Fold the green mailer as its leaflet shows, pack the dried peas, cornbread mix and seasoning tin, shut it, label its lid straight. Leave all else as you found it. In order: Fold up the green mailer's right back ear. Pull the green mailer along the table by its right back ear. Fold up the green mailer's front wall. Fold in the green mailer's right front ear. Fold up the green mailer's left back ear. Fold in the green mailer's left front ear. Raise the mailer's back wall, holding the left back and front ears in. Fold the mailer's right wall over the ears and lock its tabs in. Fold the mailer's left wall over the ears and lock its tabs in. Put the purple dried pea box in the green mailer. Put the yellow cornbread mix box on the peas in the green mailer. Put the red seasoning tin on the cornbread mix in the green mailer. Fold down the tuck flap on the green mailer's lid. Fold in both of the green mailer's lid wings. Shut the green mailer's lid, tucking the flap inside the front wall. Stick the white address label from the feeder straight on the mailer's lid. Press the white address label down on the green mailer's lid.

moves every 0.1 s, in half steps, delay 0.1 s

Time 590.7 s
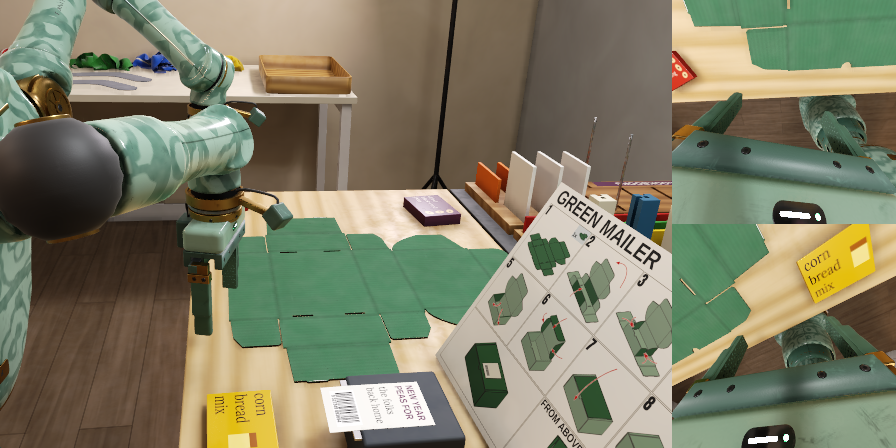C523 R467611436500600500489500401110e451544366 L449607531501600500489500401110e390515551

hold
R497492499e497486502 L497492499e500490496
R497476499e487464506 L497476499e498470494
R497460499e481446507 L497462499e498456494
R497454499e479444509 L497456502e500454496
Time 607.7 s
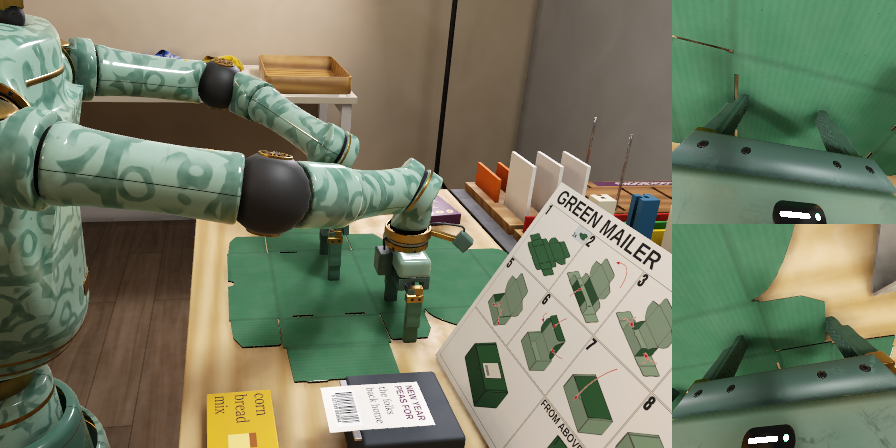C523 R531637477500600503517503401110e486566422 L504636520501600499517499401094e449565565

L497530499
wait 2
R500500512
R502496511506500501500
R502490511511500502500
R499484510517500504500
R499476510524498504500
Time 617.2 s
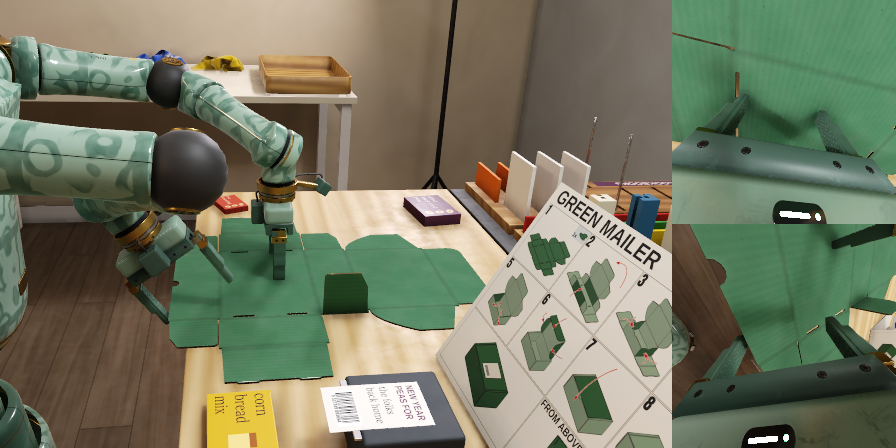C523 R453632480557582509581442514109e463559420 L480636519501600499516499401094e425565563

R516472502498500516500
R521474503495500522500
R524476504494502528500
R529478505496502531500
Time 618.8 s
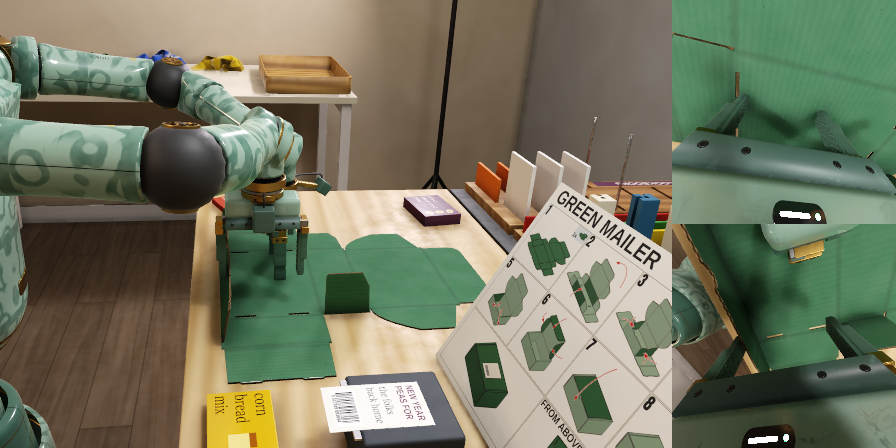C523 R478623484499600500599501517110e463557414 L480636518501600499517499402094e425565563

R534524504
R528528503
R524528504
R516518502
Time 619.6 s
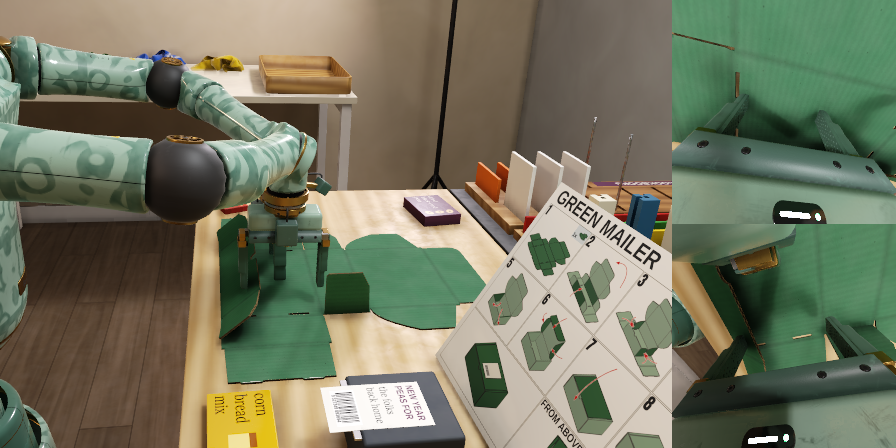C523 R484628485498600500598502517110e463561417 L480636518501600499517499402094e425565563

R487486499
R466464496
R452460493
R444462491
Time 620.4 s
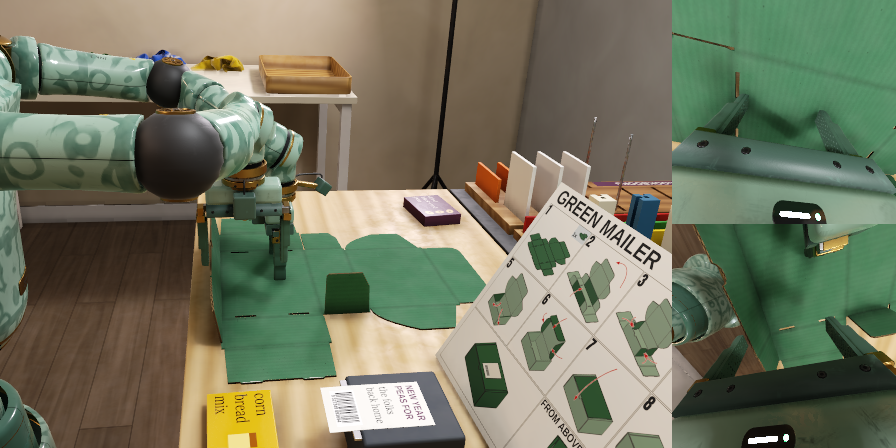C523 R466615481501600501598499517109e463550406 L480636518501600499517499402094e425565563

R452472429509500503500
R448488419508500505460
R449500417504500502465
R452512422502500503460
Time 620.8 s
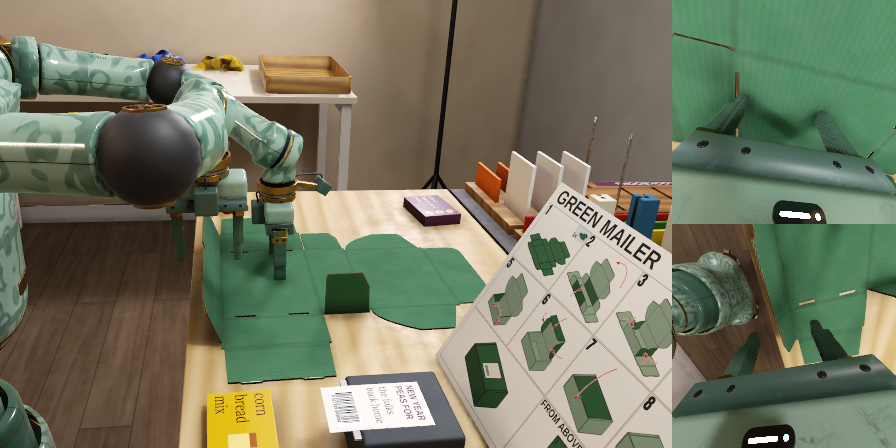C523 R456609465500600507599499517049e459548386 L480636518501600499517499402094e425565563

R465532439502500503465
R483552459501500502480
R501574480
R517582496
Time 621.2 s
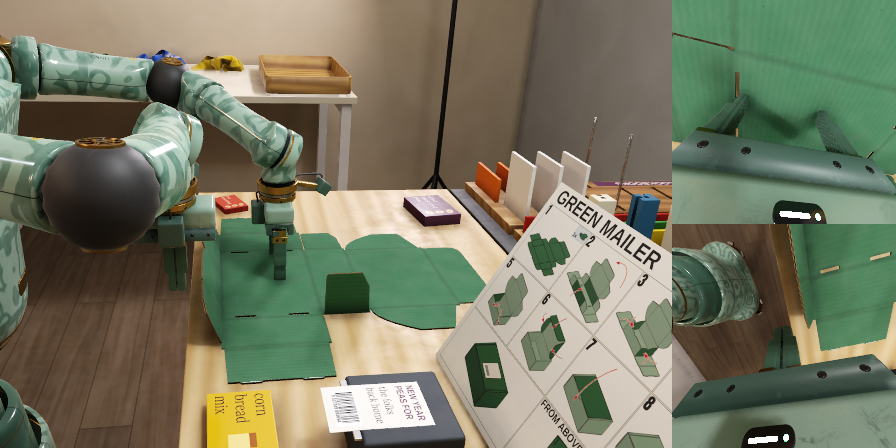C523 R450618454499600509599499517000e455555376 L480636518501600499517499402094e425565563

R536552508
R553512516
R560490530
R555486545
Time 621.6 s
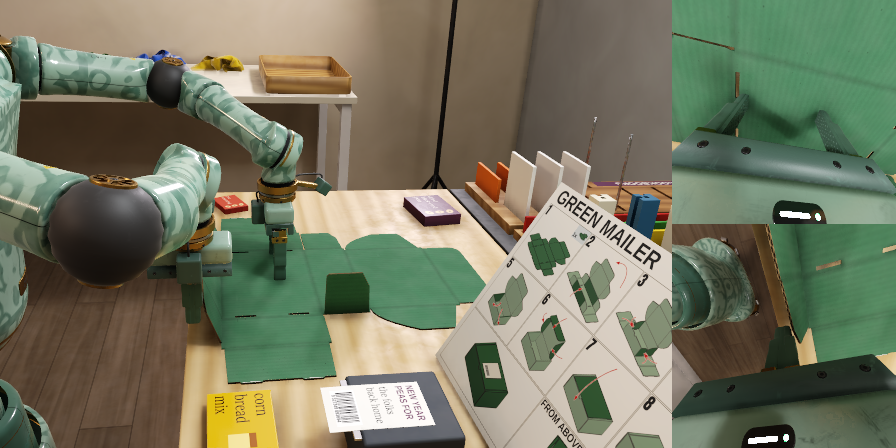C523 R458626456499600509599500517000e456559380 L480636518501600499517499402094e425565563

R542488561
R528488573
R513494572
R501500564
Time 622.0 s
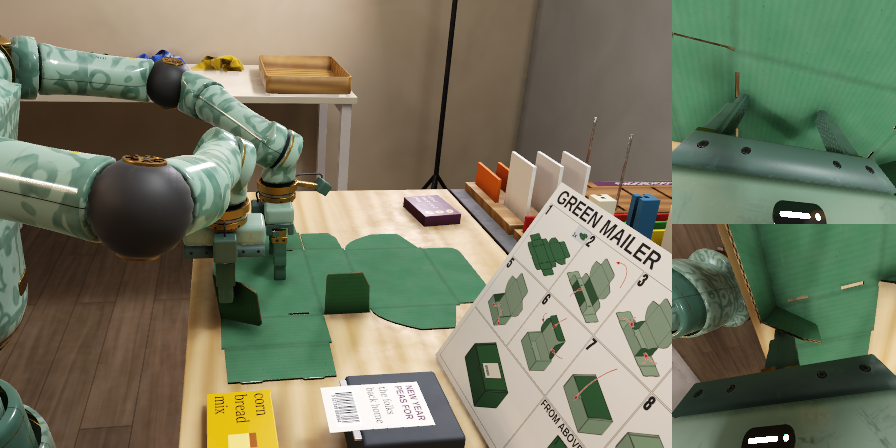C523 R465624469498600508599500517000e461558395 L480636518501600499517499402094e425565563

R489506550
R481512541
R477518531
R479516523
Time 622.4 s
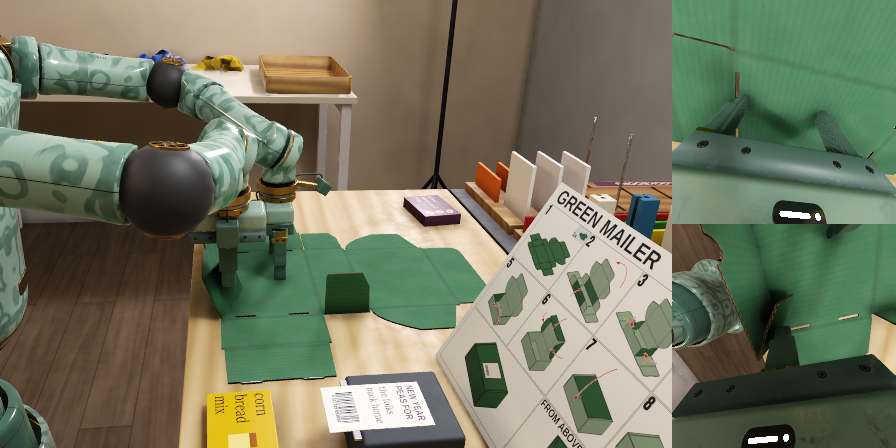C523 R462625479499600508599500517000e463559403 L480636518501600499517499402094e425565563

R487510513
hold
hold
R503502501
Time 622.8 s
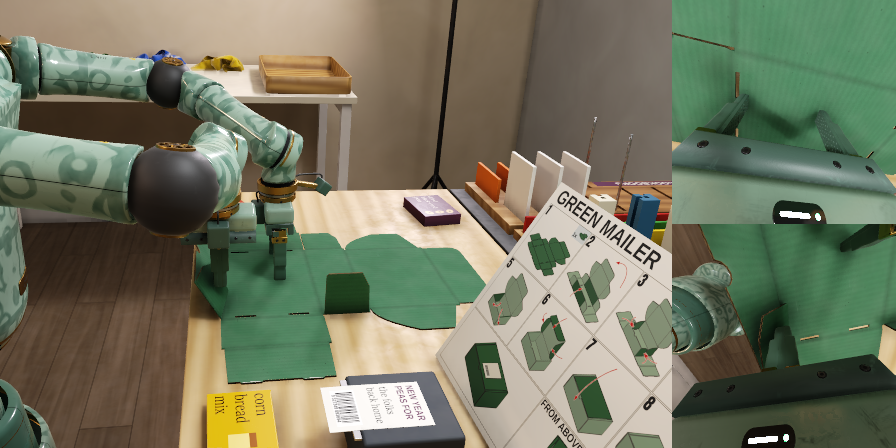C523 R460627482499600509599500517000e463560405 L480636518501600499517499402094e425565563

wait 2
R506504501
hold
R506504501
R503502501
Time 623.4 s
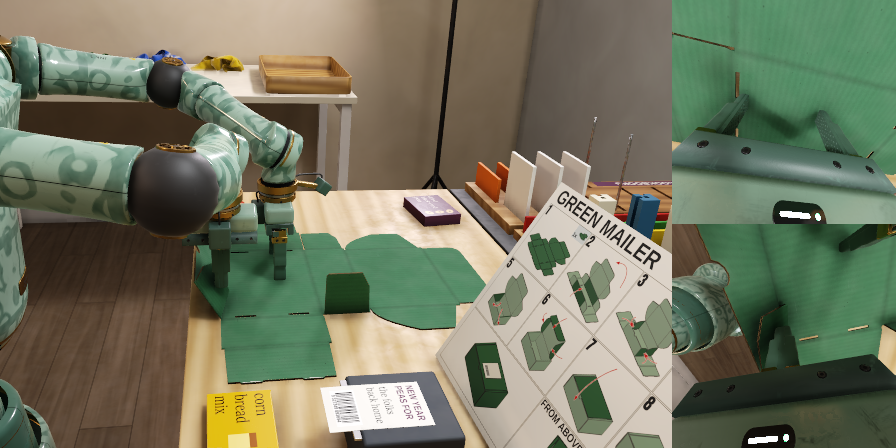C523 R460627482499600509599500517000e463560405 L480636518501600499517499402094e425565563

hold
hold
hold
R524478489 L499490503
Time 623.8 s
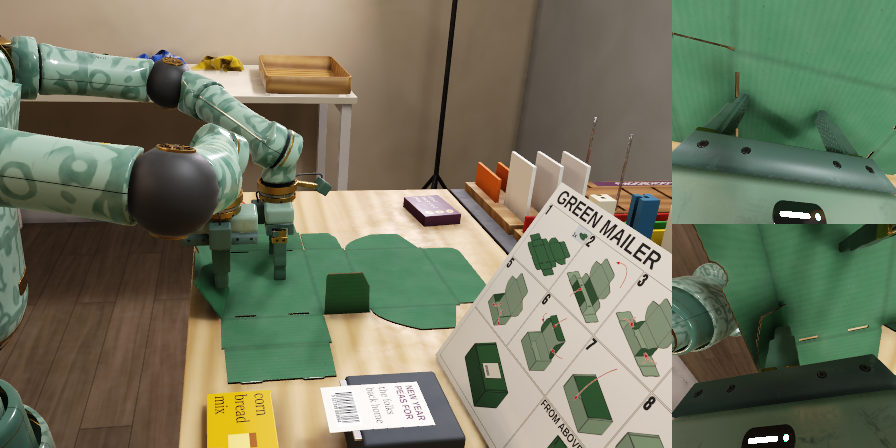C523 R460627482499600509599500517000e463560405 L480636518501600499517499402094e425565563

R544452479 L507452510
R546434475 L522436534
R535432480500504500500 L530452561500500500508
R530448490498518501500 L543478584
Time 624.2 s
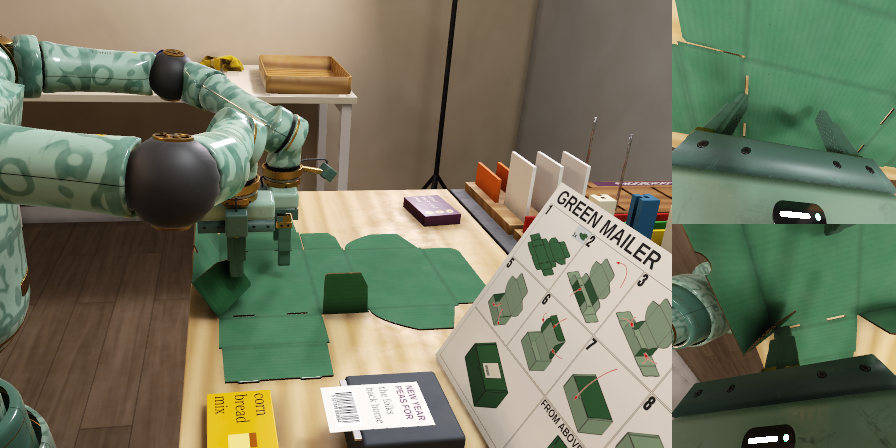C523 R469616477499600509599500517000e462553400 L484627524500600500517500401095e425560565

R525468503497538502512 L551496591498500501507
R526482514495564503500 L554516577496500500500
R527492523495588503528 L552530559494500499500
R528502529494602502500 L534542535496500498500
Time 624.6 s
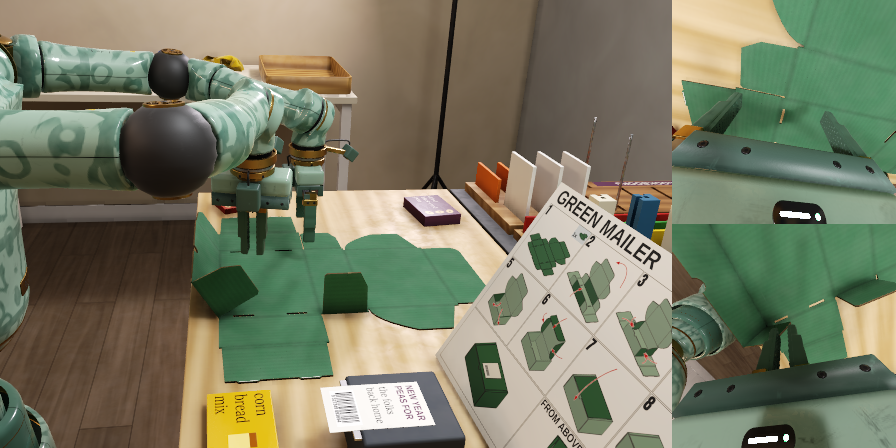C523 R475610479500600506598502479026e463546405 L495628541499600497517497401110e426564561

R529510534492608503522 L514544515
R526518533495602503500 L505528504
R522528531497588502522 L502510499
R516544525498568501500 L499502498
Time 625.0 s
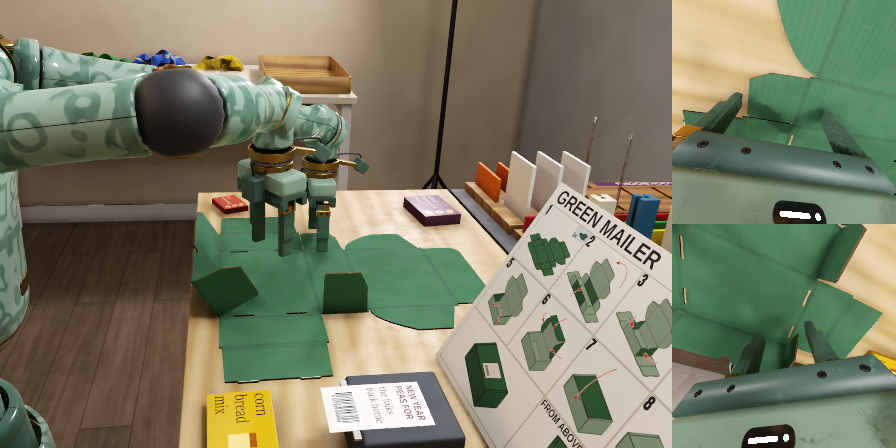C523 R481613486500600501556501417070e462542418 L498635545500600496517496402110e427567557

R514558522498550501510
R512570518500538500500
R508574516502528499507
R505566508501516497500
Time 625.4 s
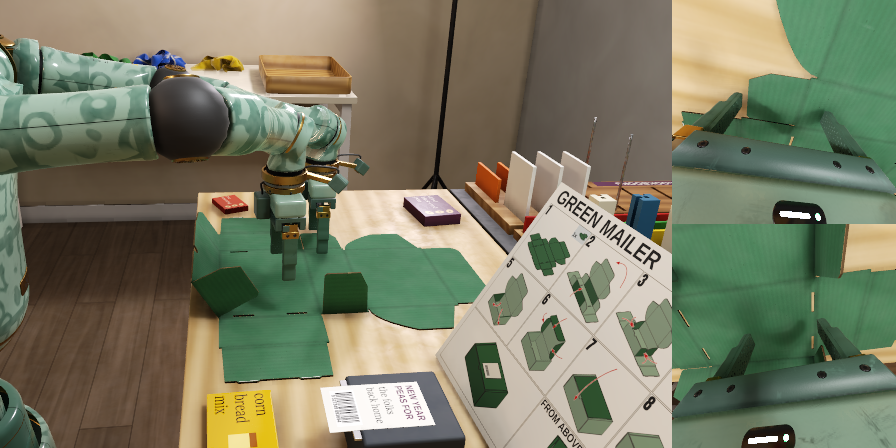C523 R484626491499600500521500402096e462550426 L498635545500600496517496402110e427567558

R502548503
R498526501500500500500
hold
hold
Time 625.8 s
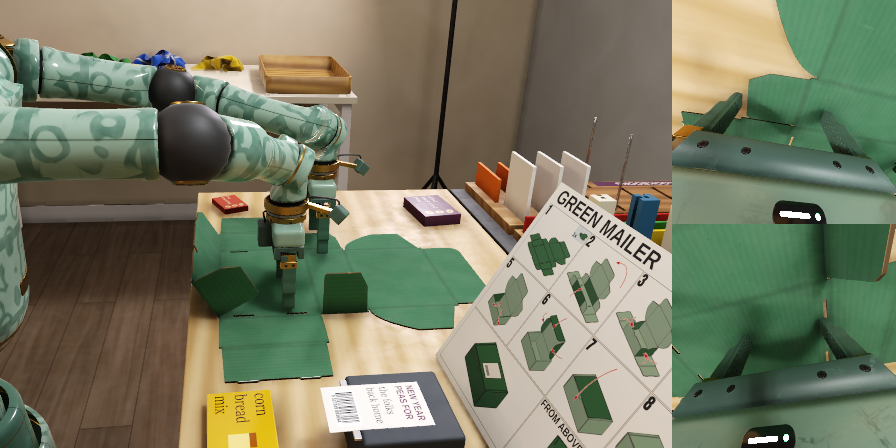C523 R485635492500600500517500401095e462555428 L498635545501600496517496402110e427567558

hold
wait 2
R496498498
R494496499
hold
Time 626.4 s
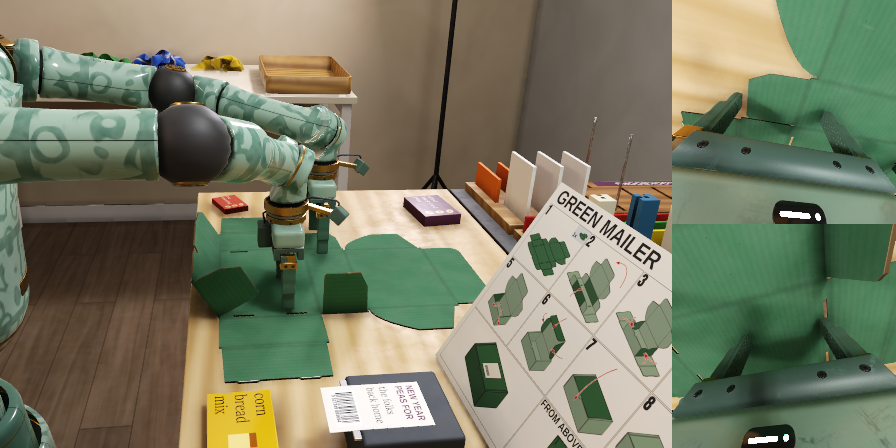C523 R484635492500600500517500401095e462554427 L498635545500600496517496402110e427567558

hold
R500500500
R500504500
R497510499
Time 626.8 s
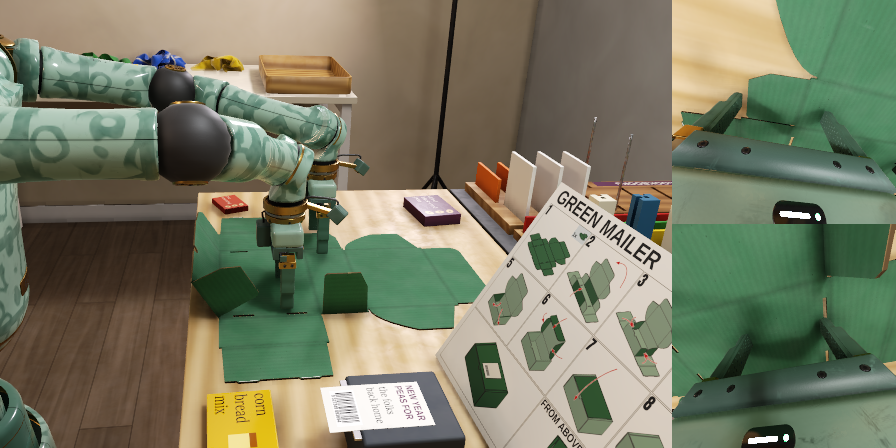C523 R484635492500600500517500401095e462554427 L498635545500600496517496402110e427567558

R496512500
R497512499
R499512498
R499518498
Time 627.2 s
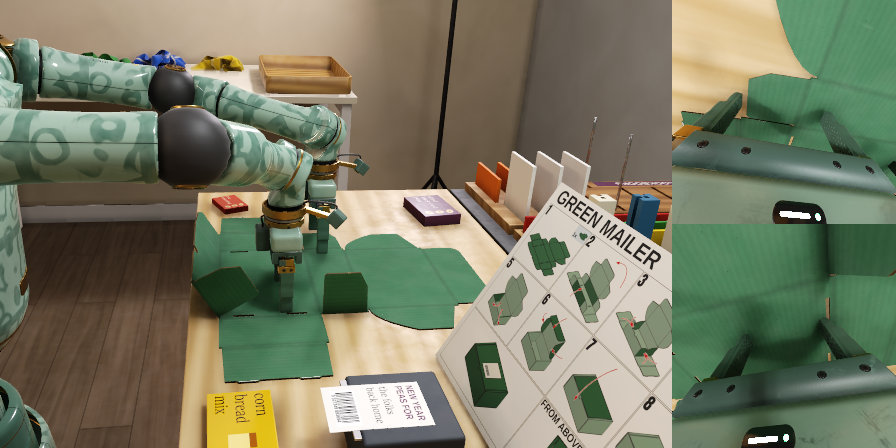C523 R484636492500600500517500401095e462556428 L498635545501600496517496402110e427567558

R499522498
R499524498
hold
R499526498
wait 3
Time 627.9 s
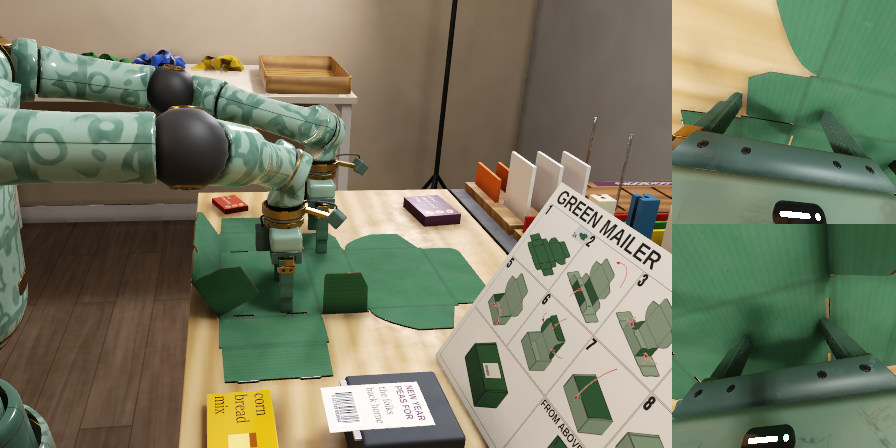C523 R484636492500600500517500401095e462556428 L498635545501600496517496402110e427567558

L501504502
L499508503
L501508502
L503506501
L502506499
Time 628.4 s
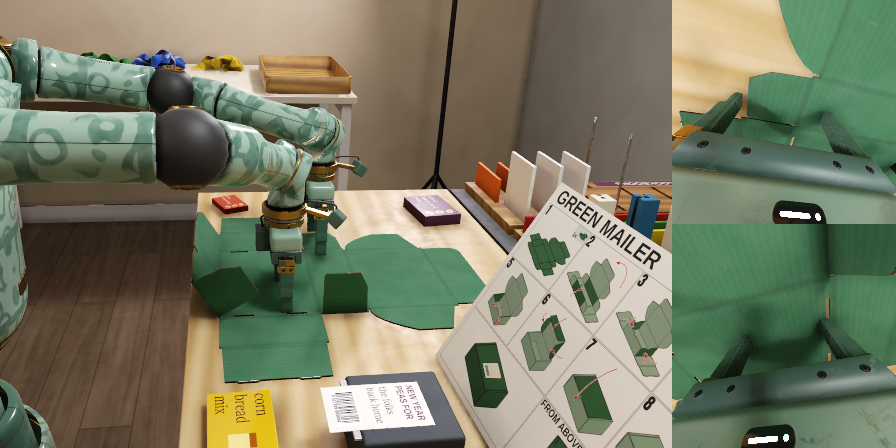C523 R484636492500600500517500401095e462556428 L497636545501600496517496402110e427568558

L502506499
L502506496
L505506492
L504506488
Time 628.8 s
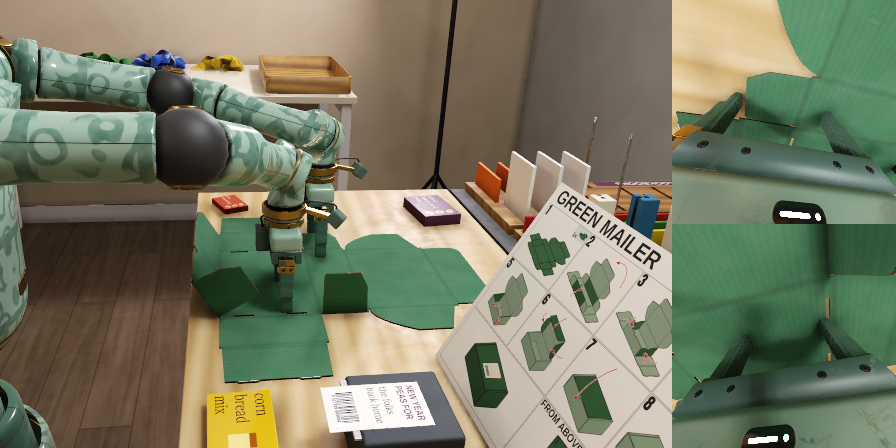C523 R484636492500600500517500401095e462556428 L497637544501600497517497402110e427569557

L505506485
L504506488
L505506485
hold
L505506485
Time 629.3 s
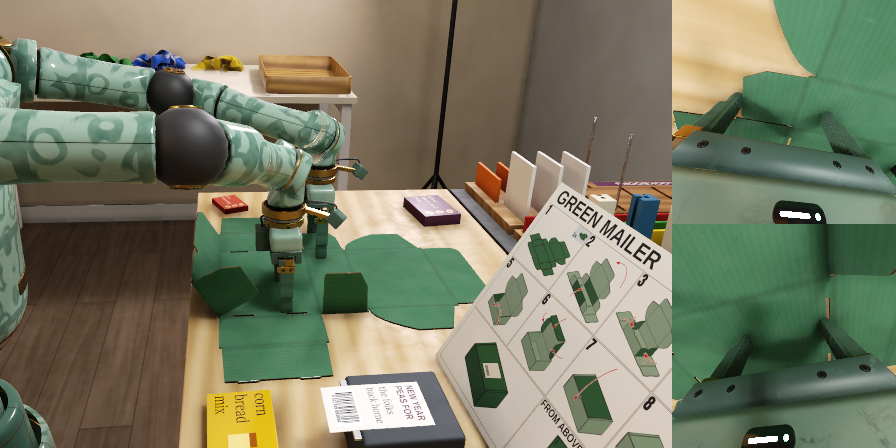C523 R484636492500600500517500401095e462556428 L497637543501600497517497402110e427569556

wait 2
L504498495
L503494491
R499526498 L504490488492500498500
L504484488482500498500
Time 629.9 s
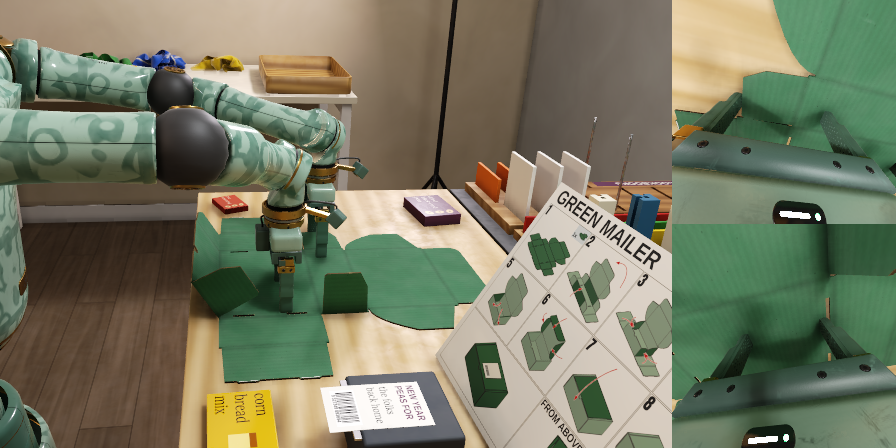C523 R484636492500600500517500401095e462556428 L498635543501600495517495402110e427568557

L504476488473500496500
L503470486469502496500
L505468485471500495500
L505470482476500496500
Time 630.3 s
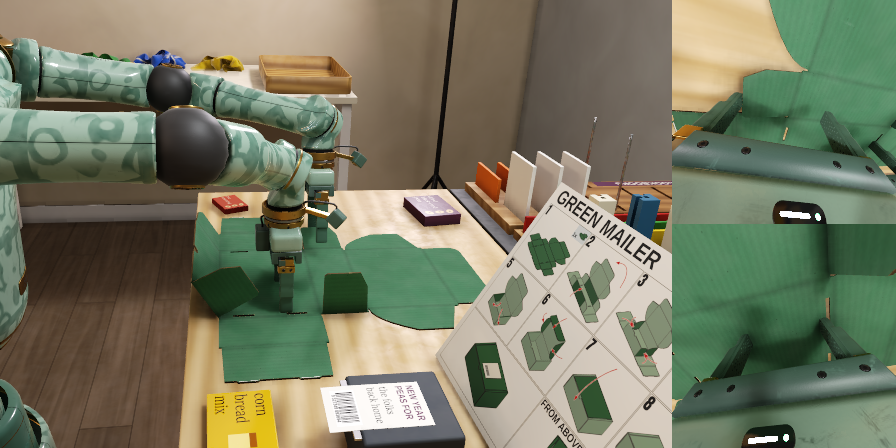C523 R484636492500600500517500401095e462556428 L498629543504597478517477404110e425567564

L504470481479500497500
L506470480482500498500
L506472477483502499500
L505476475484502498500
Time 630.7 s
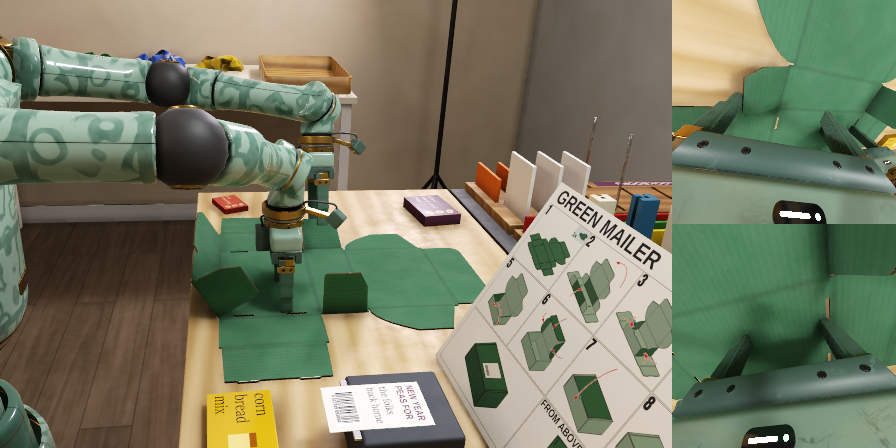C523 R484636492500600500517500401095e462556428 L498622541505594467516467407110e424566566

L507482470
L508488464494500499500
L508500457503500501500
L510512453511502502500
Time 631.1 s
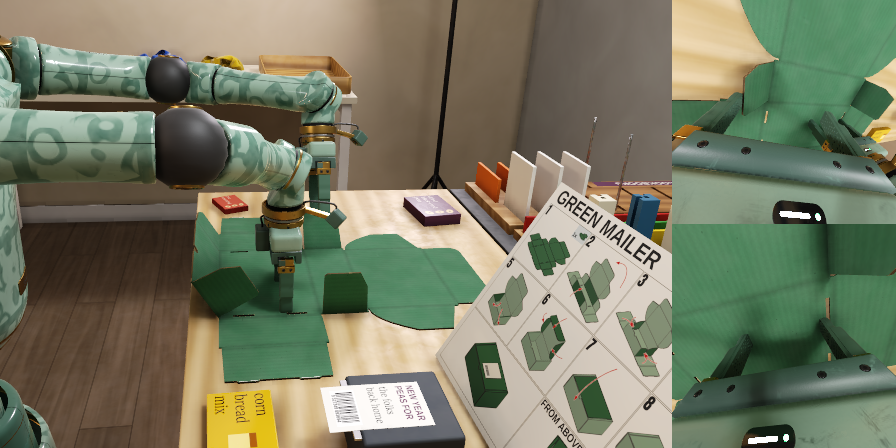C523 R484636492500600500517500401095e462556428 L499618537506595469517468407110e425563565

R499528498 L511524450519502504500
L510536453525502505490
L509538459517502504500
L508538461504502502476
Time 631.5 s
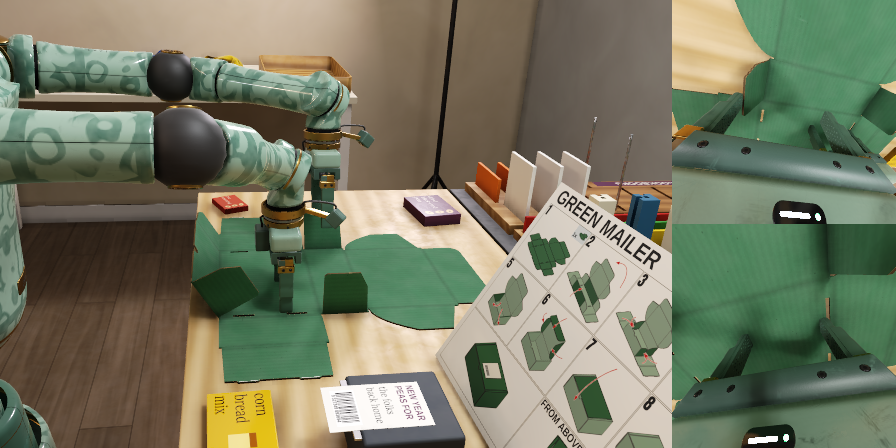C523 R484636492501600500517500401095e462556428 L500618530502600492518492402101e430560553

L508542464488502500500
R499530498 L507548470479502497485
L506558480475502497500
L505560492477500498487
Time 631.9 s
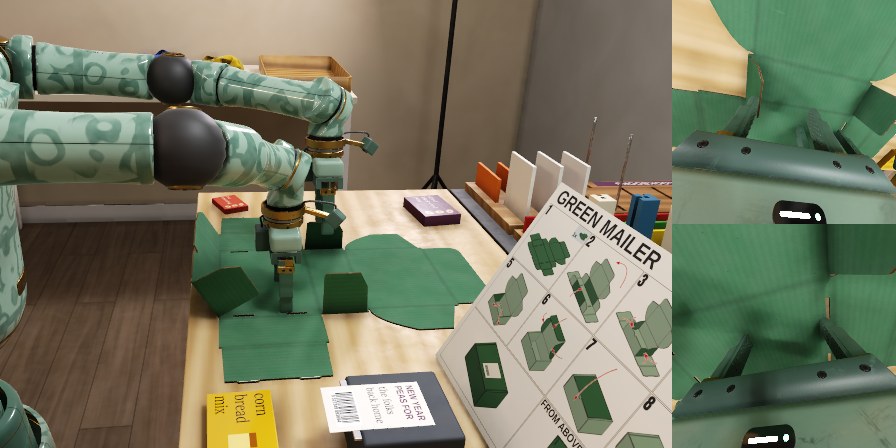C523 R484636492501600500517500401095e462556428 L501622523502599487517487402070e431563549

L507548488479500497500
L505532485486500497490
R499526498 L504534488490500499500
L505530492492500498500
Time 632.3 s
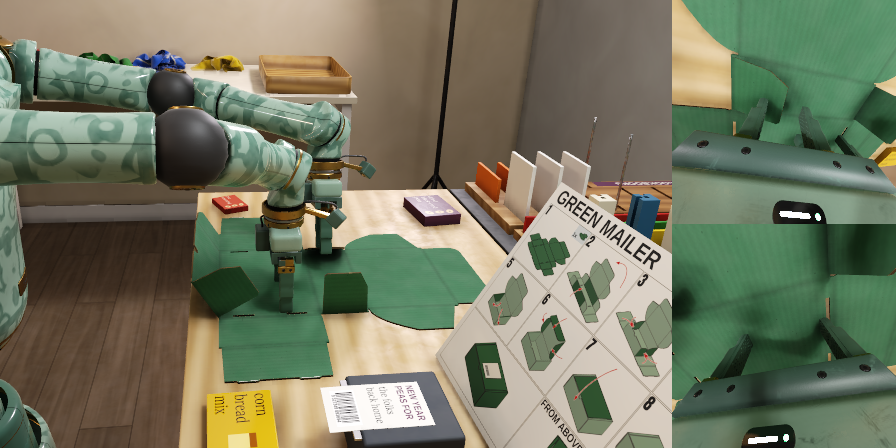C523 R484636492500600500517500401095e462556428 L501631521504597476517476404045e430569550

L504518495
hold
hold
hold
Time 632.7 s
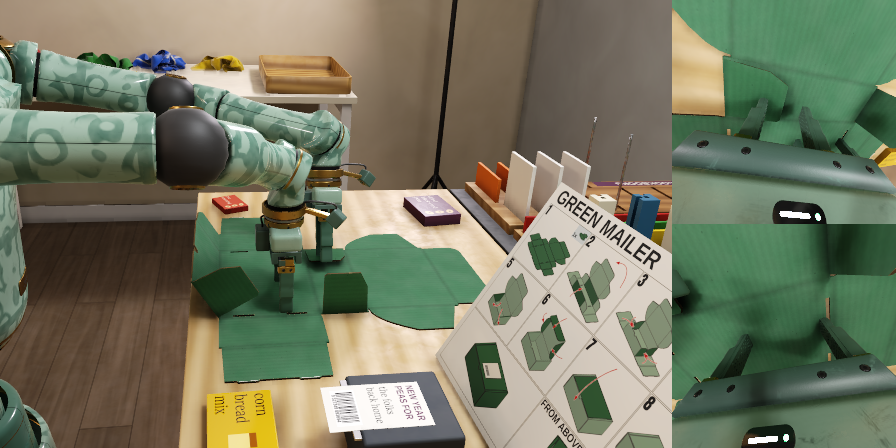C523 R484636492500600500517500401095e462556428 L502633520505597474516474405045e429570550

R499528498 L501504502
L502486506
L499456517501500502500e500470522
L497432525503500501500e497456533
L495422529506502501500e496452531
